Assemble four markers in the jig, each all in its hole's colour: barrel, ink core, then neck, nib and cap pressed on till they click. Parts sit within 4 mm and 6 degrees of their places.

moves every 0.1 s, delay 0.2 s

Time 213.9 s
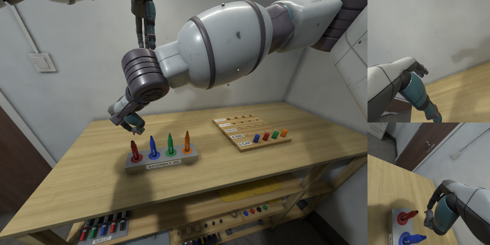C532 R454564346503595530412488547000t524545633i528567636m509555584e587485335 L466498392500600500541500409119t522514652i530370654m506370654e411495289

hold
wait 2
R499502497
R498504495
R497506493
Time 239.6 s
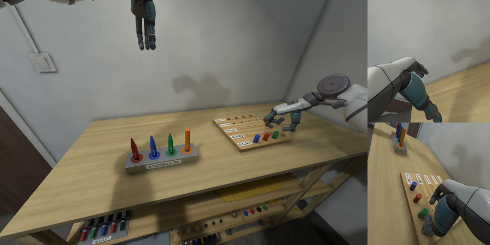C532 R620589382500600500414500551019t524530633i526586635m508555593e669566268 L466498392500600500541500409119t522514652i530370654m506370654e411495289

R499512498t500502500i501495500
R500510499t500503500i501495500
R500507500t500503500i501495500
R500504500t500503500i500495500
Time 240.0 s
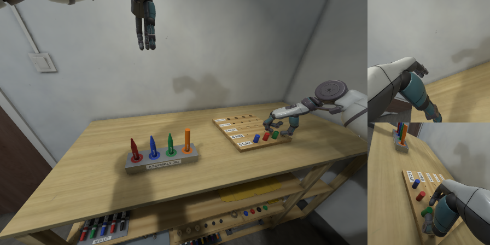C532 R619594381500600500414500550013t524533633i526579636m508555593e669568266 L466498392500600500541500409119t522514652i530370654m506370654e411495289

R500502500t500503500i500495500
Rt500504500i501495500
Rt500500499i500499499
Rt500501498i500498498m500500498
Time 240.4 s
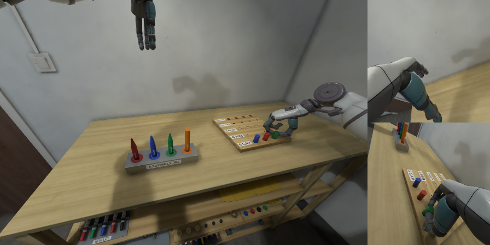C532 R619595381500600500414500550007t524537634i527574636m508555593e669568266 L466498392500600500541500409119t522514652i530370654m506370654e411495289

Rt500503498i500497498m501499496
hold
Rt500504499i501496498m500500496
Ri501495498m500500496
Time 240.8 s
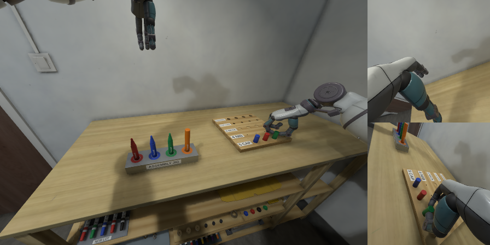C532 R619595381500600500414500550006t524537633i527574635m509554589e669568266 L466498392500600500541500409119t522514652i530370654m506370654e411495289

Rm500500496
R500499500m500500496
R500494500
R498486500m500500496e501493502
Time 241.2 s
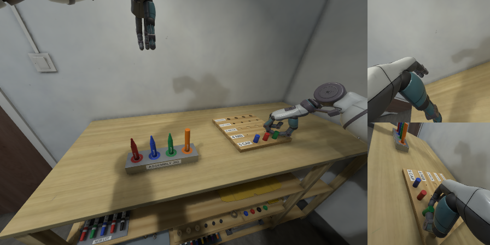C532 R619595381500600500414500551006t524537633i527573635m509554583e669568266 L466498392500600500541500409119t522514652i530370654m506370654e411495289

R492475498
R483468496
R470466494t501504499m500501498
R458471492
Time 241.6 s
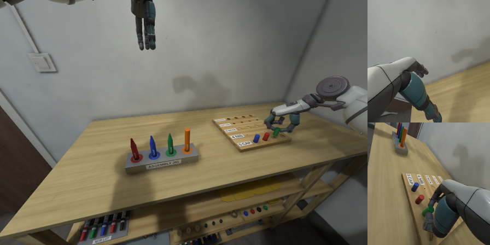C532 R614583380500600500414500551006t524537633i527573635m509554580e669565268 L466498392500600500541500409119t522514652i530370654m506370654e411495289

R451479490
R448485489
R447488488
R446489488
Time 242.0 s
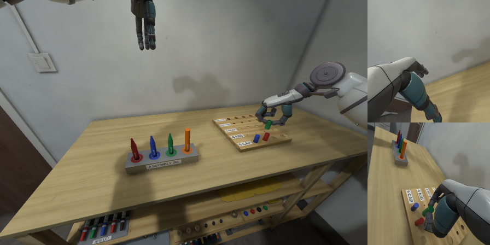C532 R596575376501600500414501551007t524537633i527573635m509555579e668561273 L466498392500600499542500409119t522514652i530370654m506370654e411495289

R446490488
R447490489
R447490489
R447490489
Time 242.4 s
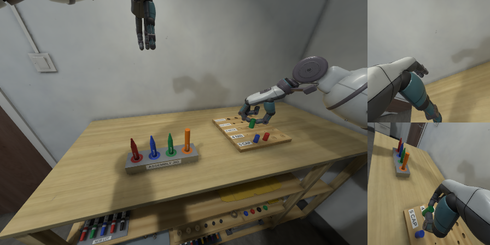C532 R573570371501600500414501551007t524537633i527573635m509555579e666553281 L466498392500600500542500409119t522514652i530370654m506370654e411495289

R446489488
R446490488
R446490489
R447489489e481466528
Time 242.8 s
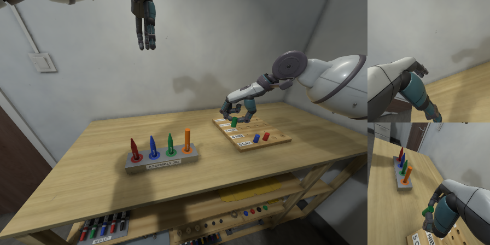C532 R549566366501600500414501551007t524537633i527573635m509555579e662539291 L466498392500600500541500409119t522514652i530370654m506370654e411495289

R447489489e478466528
R446490489e475467529
R446489489
R446490489
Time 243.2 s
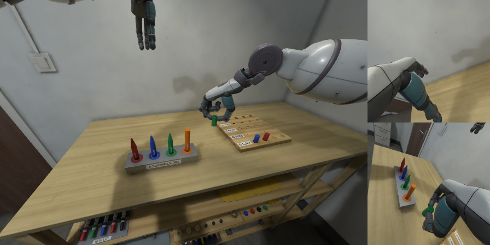C532 R523561361501600500414501551007t524537633i527573635m509555579e652523304 L466498392500600499541500409119t522514652i530370654m506370654e411494289

R447489489
R447489489
R450492490e463469523
R456496491e465476520
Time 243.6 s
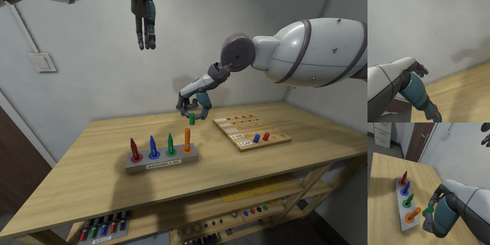C532 R503556356501600500414501550007t524537633i527573635m509555579e637507316 L466498392500600499542500409119t522514652i530370654m506370654e411494289

R470504494
R484511497
R495511499
R500507500
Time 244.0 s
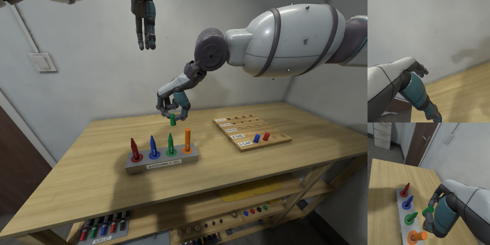C532 R489558353501600500414501550007t524537633i527573635m509555579e625499322 L466498392500600500542500409119t522514652i530370654m506370654e411494289

hold
R500501500
hold
hold
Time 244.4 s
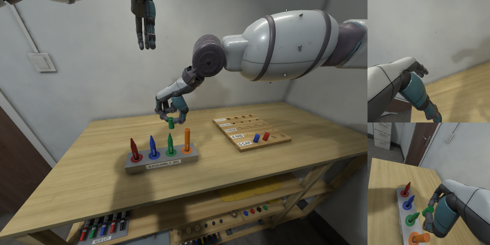C532 R489560353500600500414500550007t524537633i527573635m509555579e625500323 L466498392500600500541500409119t522514652i530370654m506370654e411494289

hold
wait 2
R499501498
R498503495
R497504493
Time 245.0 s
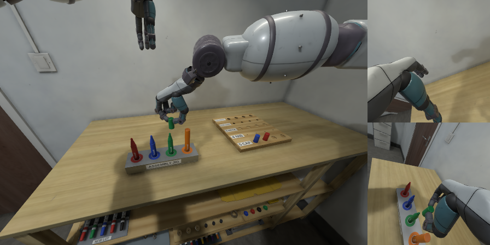C532 R489560353500600500414500550007t524537633i527573635m509555579e625500323 L466498392500600500541500409119t522514652i530370654m506370654e411494289

R497504493
R498504494
R499504496
R499505498
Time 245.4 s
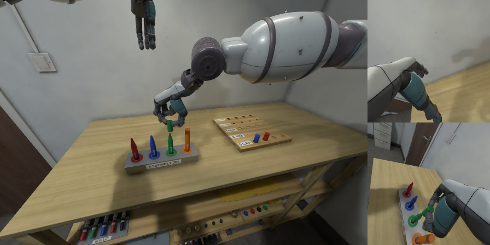C532 R487562350500600500414500550007t524537633i527573635m509555579e625499323 L466498392500600500541500409119t522514652i530370654m506370654e411494289

R499506500
R500509500
R500512500
R500514500
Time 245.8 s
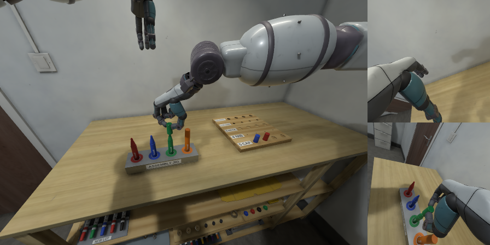C532 R487564350500600500414500550007t524537633i527573635m509555579e624500323 L466498392500600500541500409119t522514652i530370654m506370654e411494289

R500514500
R501513500e500507503
R500510500e501507503
R500505500
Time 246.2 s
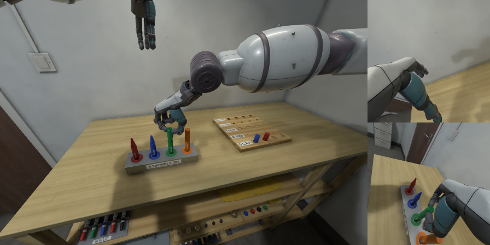C532 R487570350500600500414500550007t524537633i527573635m509555579e624502325 L466498392500600500541500409119t522514652i530370654m506370654e411494289

hold
hold
R500501500t501503499i500497499m500501500
R500502500t500501500i500499500m500501500
Rt500499500i500501500m500499500
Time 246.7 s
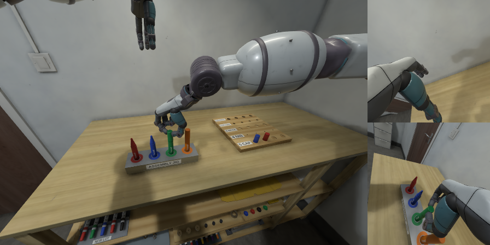C532 R487572350500600500414500550007t524537633i527573635m509555579e624503325 L466498392500600500541500409119t522514652i530370654m506370654e411495289

Rm500499500
Rt500499500
R500499500t500499500i500501500
R500494500t500497500i500503500
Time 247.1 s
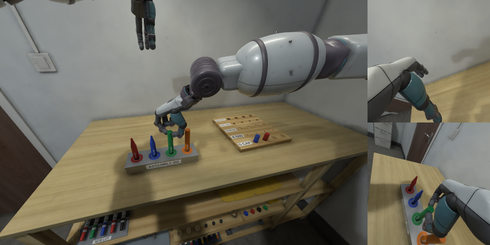C532 R487572350500600500414500550009t524536633i527575635m509555579e624503325 L466498392500600500541500409119t522514652i530370654m506370654e411495289

R500489500t500493501i499509500m500500504
R500492500t500496500i499507500m500500507
Rt499500500m500498509
Rt500503500m500500509
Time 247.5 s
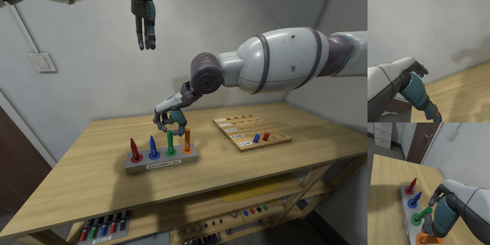C532 R487569350500600500414500550018t524530634i526582635m509555583e624502324 L466498392500600500541500409119t522514652i530370654m506370654e411495289

Rt500503500
R500499500i500498500m500501504
R500495500t500504500i500495500
R500492500t500504500
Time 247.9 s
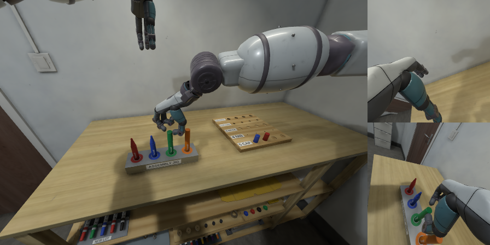C532 R487569350500600500414500550015t524533634i526583635m509554592e624502324 L466498392500600500541500409119t522514652i530370654m506370654e411495289

R500492500t500504500i501495500
R500494500i501495500
R500496500t500502500i501495500
Rt500502500i501495500
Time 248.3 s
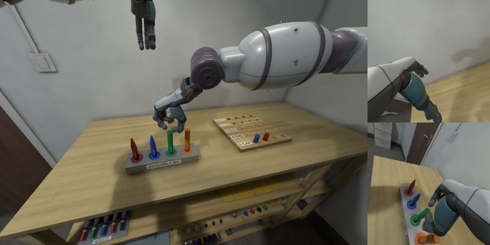C532 R487566350500600500414500550007t524537634i527576636m509554593e624501324 L466498392500600500541500409119t522514652i530370654m506370654e411495289

Rt500503500i500495500
Rt500504500i500495500
R500501500t500505500i500495500
R500503500t500505500i501495500
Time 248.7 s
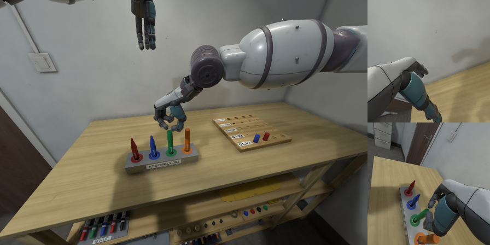C532 R487566350500600500414500550001t524541634i527570636m509554593e624501324 L466498392500600500541500409119t522514652i530370654m506370654e411495289

R500506500t500505500
R500508500t500505500
R500508500t500505499
R500508500t500505499
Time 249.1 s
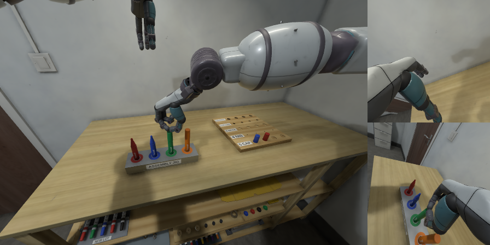C532 R487568350500600500414500550000t524547634i528565635m509554593e624501324 L466498392500600500541500409119t522514652i530370654m506370654e411495289

R500511500t500502498i500498499m500500499
R501512500t501503498i501495498m500500496
R501513501t501505497i501493497
R501513501m500500496
